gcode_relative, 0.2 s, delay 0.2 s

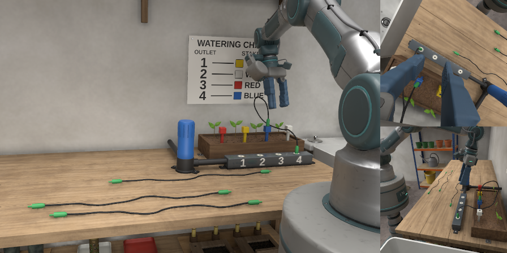R 676 -141 225, -27 -6 -96, -24 97 1, 42. Base. Camera -401 451 405, 94 -25 -22, -25 -97 3

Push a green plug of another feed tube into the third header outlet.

G91 G1 X-11.2 Y4.5 Z-10.8 A-1.5 B3.7 C7.4 S42.1
